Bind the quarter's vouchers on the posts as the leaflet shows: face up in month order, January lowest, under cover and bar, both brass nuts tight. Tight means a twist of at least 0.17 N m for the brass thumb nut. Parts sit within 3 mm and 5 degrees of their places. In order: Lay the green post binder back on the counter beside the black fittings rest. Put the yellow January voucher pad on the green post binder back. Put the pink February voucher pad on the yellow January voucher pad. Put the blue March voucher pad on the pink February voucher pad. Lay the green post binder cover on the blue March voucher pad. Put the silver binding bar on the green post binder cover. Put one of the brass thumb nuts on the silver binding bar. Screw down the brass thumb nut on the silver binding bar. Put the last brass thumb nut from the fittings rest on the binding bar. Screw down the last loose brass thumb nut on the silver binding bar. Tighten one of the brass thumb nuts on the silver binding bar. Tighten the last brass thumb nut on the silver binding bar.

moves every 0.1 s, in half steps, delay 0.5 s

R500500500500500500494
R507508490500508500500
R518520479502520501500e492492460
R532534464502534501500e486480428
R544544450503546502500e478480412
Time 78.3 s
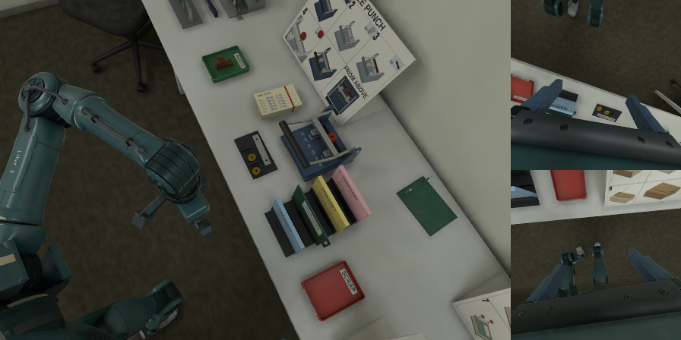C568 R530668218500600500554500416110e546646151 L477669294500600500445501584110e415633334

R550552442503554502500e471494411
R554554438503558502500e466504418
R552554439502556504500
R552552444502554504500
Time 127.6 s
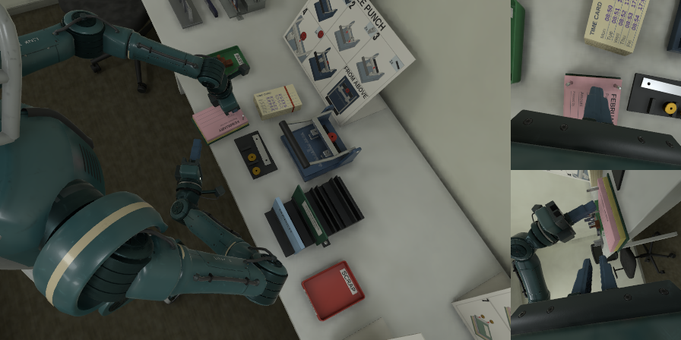C568 R473717355507509599504599490014e519672253 L498724390527596511539500408000e410650392

R551480418488488476500 L497456488e498472509
R552480416487488473500 L496458482e500474507
R556480417486486472500 L495462474496500499500e497480508
R555482419486484472500 L493466470491500498500
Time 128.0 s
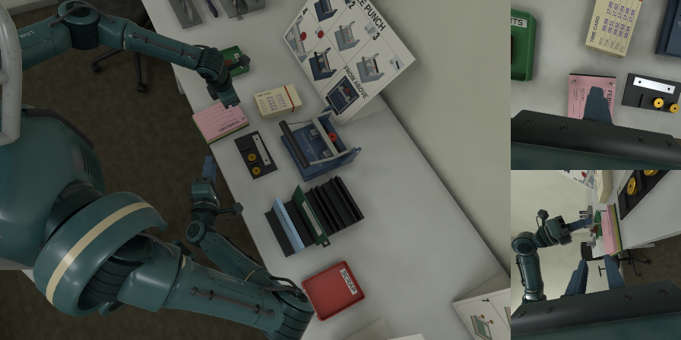C568 R484711337503518598524595481035e524654235 L498715390527596511538500408000e409645394

R558482421484482468500 L494470471487500498500
R560482422483478465500 L496472472482498494500
R563484425481472461500 L496478475479498495500
R568486428478468456500 L498482479479498495500
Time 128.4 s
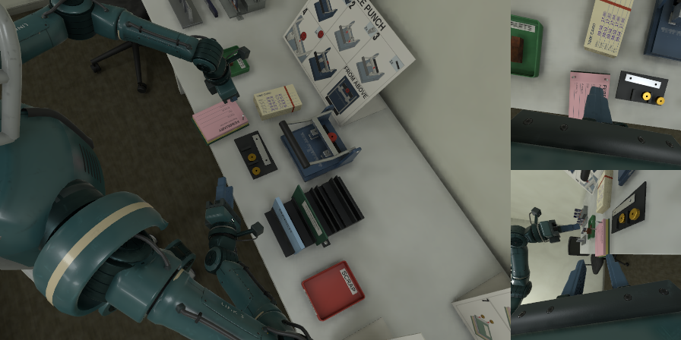C568 R496707318500528596544586475035e520634218 L497705387527596511538499408000e409640396

R573488435477458451500 L500484480481500496500
R576488441475450447500 L499486482481500496500
R575492456473442445500e504462518 L499488484482500497500
R573496469475436447500 L498490486485498497500
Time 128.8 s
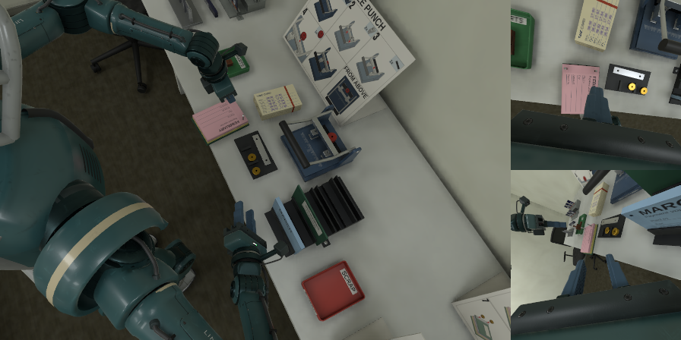C568 R509703301494540591567570474035e510616207 L496699380530595500539488409000e405639399

R569500477477432451500 L498490489485498497500
R564504480479436457500 L498492489487500498500
R548512486484452471500 L499492492491500498500
R530518490490468483500 L500494493494500498500
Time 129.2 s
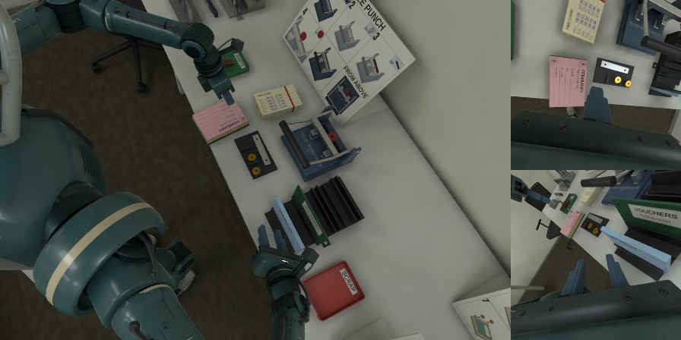C568 R525700287485560579593535491035e509604209 L495695376533593487539474412000e403641400

R514512495496484492500 L501496496496500499500
R506504499
L500500500
hold
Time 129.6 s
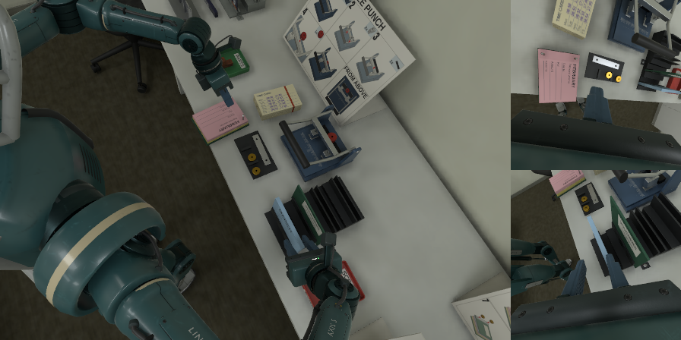C568 R539701282476578558594504533035e514604214 L495693374535591478539464415000e401642400

R499502502
R498514506
R498530513502502501500
R495542516 L500500500
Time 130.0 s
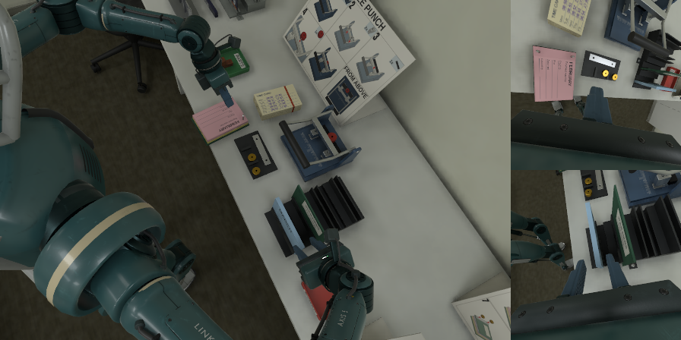C568 R542703281475581553590500543035e515606215 L495692373536590476539462416000e401643400

R493548517
R495542514
R496530509
R496516505
hold
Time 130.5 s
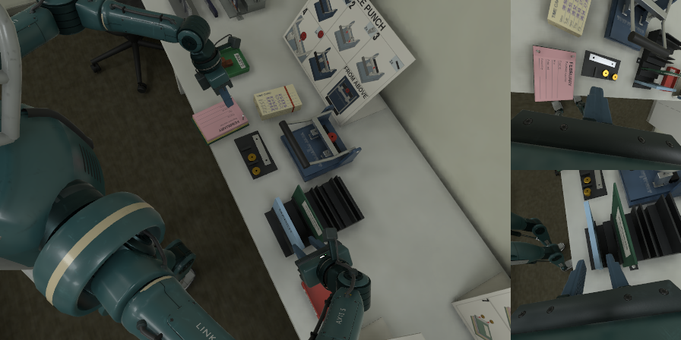C568 R542707283475580554591500542035e517611215 L495692373536590476539462416000e401643400

hold
R500498500500500500465
hold
hold
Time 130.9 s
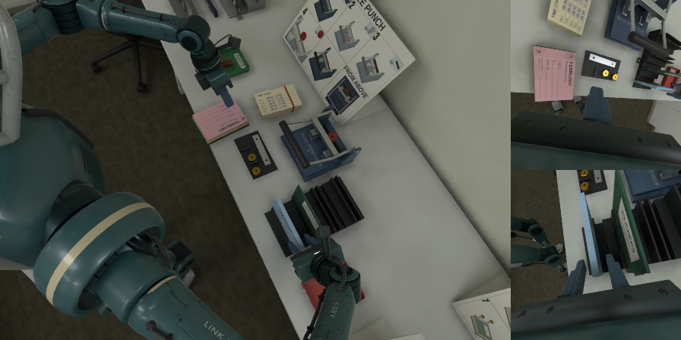C568 R540715286475580554591501542035e519617216 L495692373536590476539462416000e401643400

hold
hold
hold
hold
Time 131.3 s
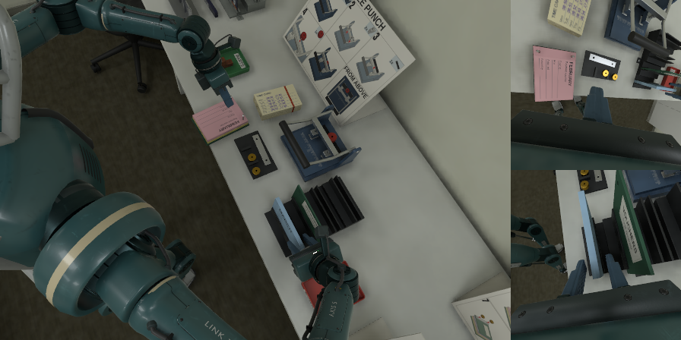C568 R540715286475580554591500542026e519617216 L495692373536590476539462416000e401643400

hold
R500486500
R500470500
R499452502
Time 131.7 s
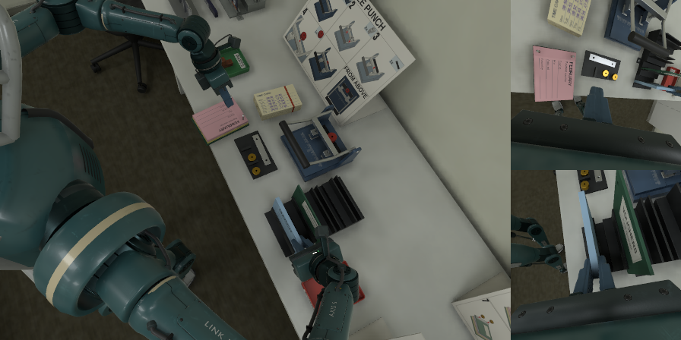C568 R540715286475580554591501542010e519617216 L495692373536590476539462416000e401643400

R496440502500504503500
R484436505507524515500
R470444510513546527500
R458474514519562539500
R450506518523570549500
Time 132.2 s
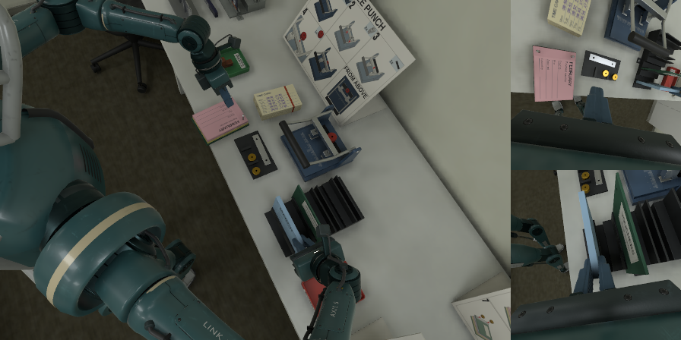C568 R540710286475580554591500542010e517612216 L495692373536590476539462416000e401643400

R442524532526568556500
R436528547527562557500
R432526562527552555500
R433522570523542549500
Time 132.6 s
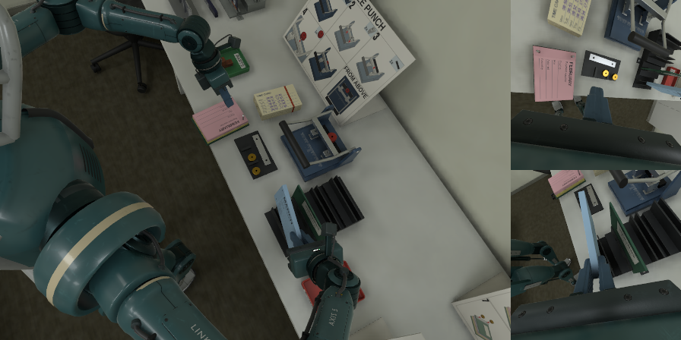C568 R535699288480571567598515513010e512603213 L495692373536590476539462416000e401643400

R436518577521534543500
R438514581521528538500
R439512582519522534500
R441512583519520531500
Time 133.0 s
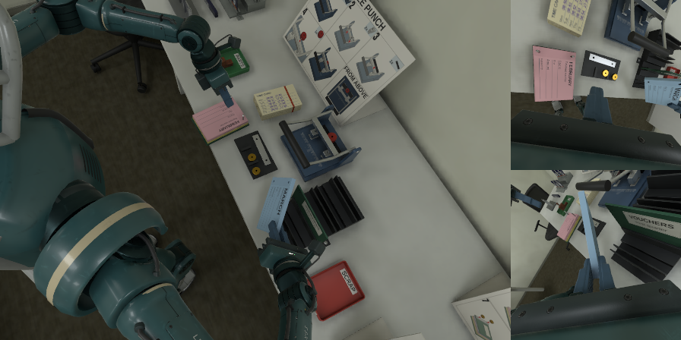C568 R521704298490550586580555478010e512615209 L495692373536590476539462416000e401643400

R441510583516516529500
R443508584517514527500
R444508586515514526500
R444510586515512526500
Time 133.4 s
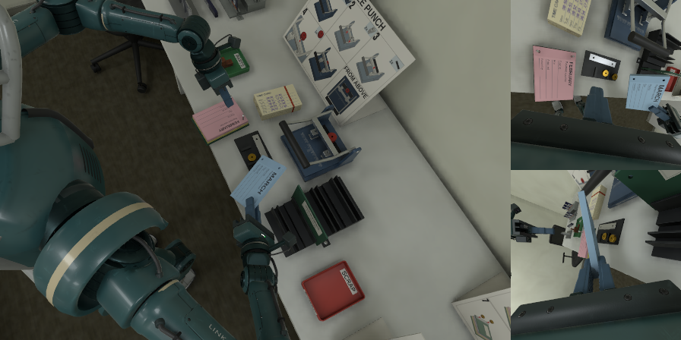C568 R507707315497534594555579473010e519630216 L495692373536590476539462416000e401643400

R443510584517512525500
R443510584517510525500
R444510583518510526500e477582582
R445510581518508526500e469576582
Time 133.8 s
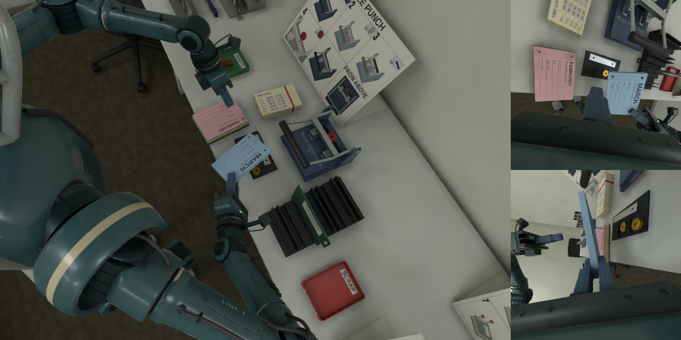C568 R494710334502522597534592478010e524649230 L495692373536590476539462416000e401643400

R450510575516506522500e464566573
R458512564513506520500e462554561
R472518541508504513500
R485522521505502506500
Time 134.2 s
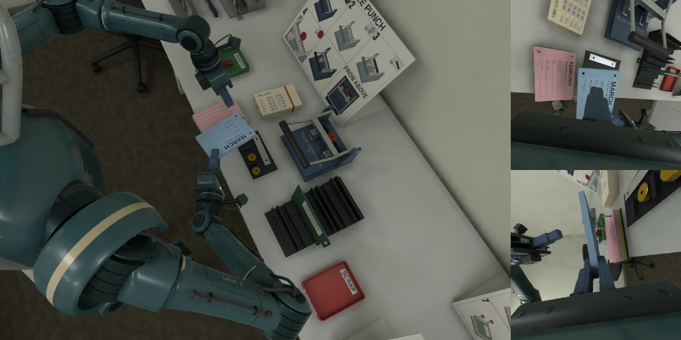C568 R482712352507511599514598488010e521668248 L495692373536590476539462416000e401643400

R494514508
hold
R500500500
hold
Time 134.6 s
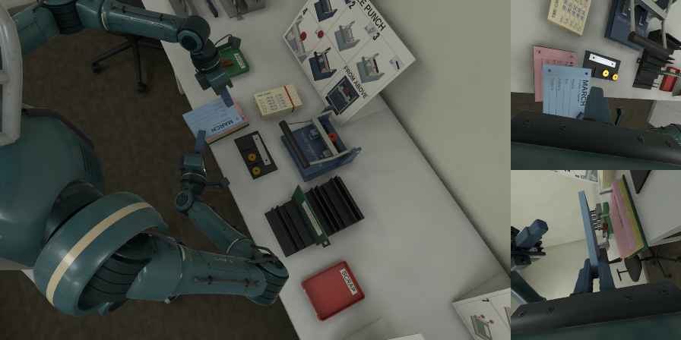C568 R472715366510503599499600497010e514679261 L495692373536590476539462416000e401643400

R503500502
R515502516
R530506530
R532512534502498501500
R527516527
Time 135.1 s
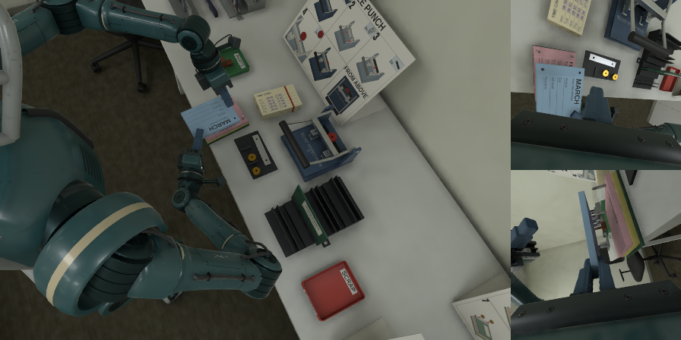C568 R472717367511502599498600498010e512681262 L495692373536590476539462416000e401643400

R515510513
hold
hold
R500500500
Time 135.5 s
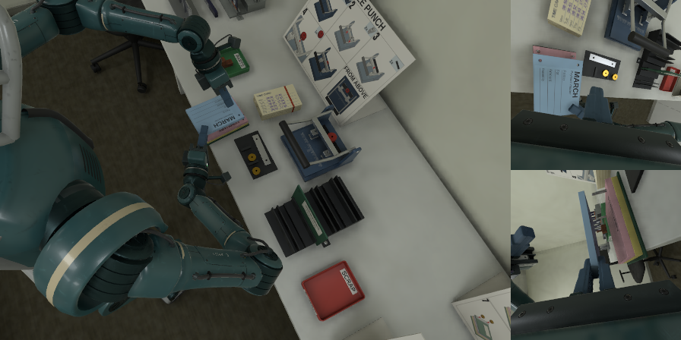C568 R476718372510501600498600499010e513680265 L495692373536590476539462416000e401643400

R499504502
R499506502
R500508500
R500508500
R500508500
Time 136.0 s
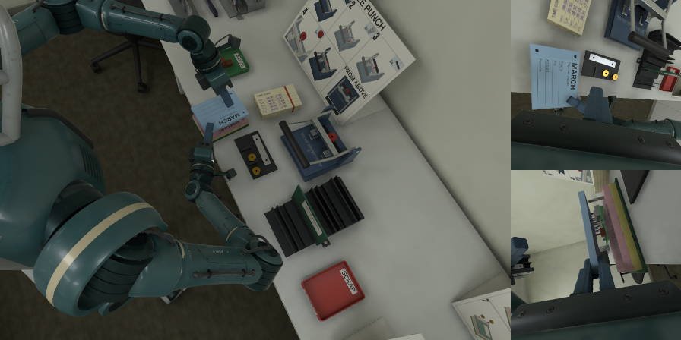C568 R478719374510501600498600499010e512680266 L495692373536590476539462416000e401643400

R500506497
R500504497
R501502498
R502502501
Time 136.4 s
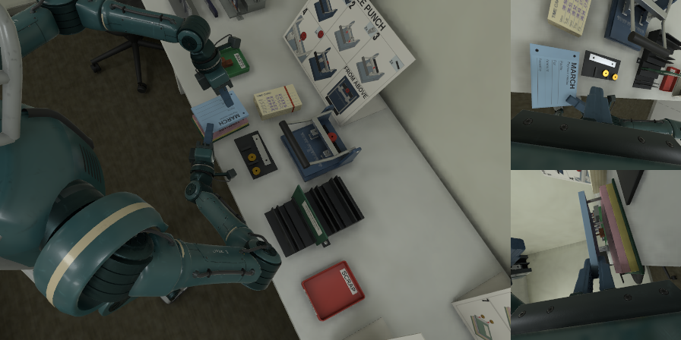C568 R478721374510501600498600499010e512681267 L495692373536590476539462416000e401643400

R500502503
R500504503
R499504502
R498502499
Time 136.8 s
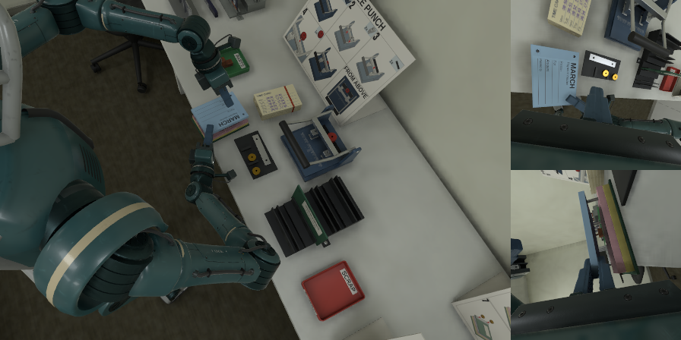C568 R478722374509501600498600499010e511681267 L495692373536590476539462416000e401643400

R498500496
R501500496e505494504
R502502497
R504502501
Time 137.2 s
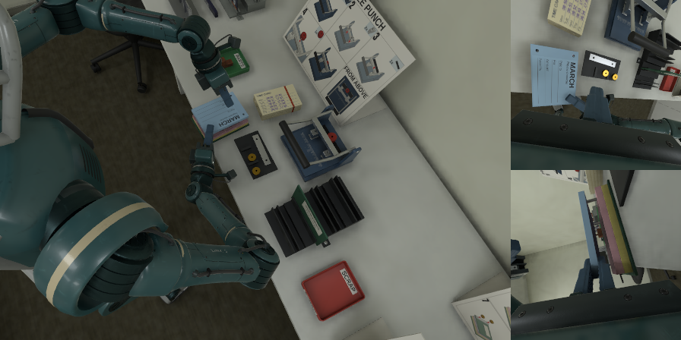C568 R478723375509501600498600499010e511682267 L495692373536590476539462416000e401643400

R503502502
R499502502
R499502502500500500500
R499500502
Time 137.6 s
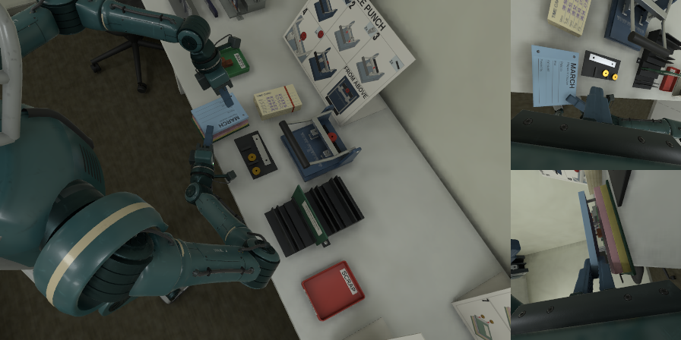C568 R478723374509501600498600499010e511681268 L495692373536590476539462416000e401643400

hold
hold
L504520515510500503500
R500498500499500502500 L505544534522500504500
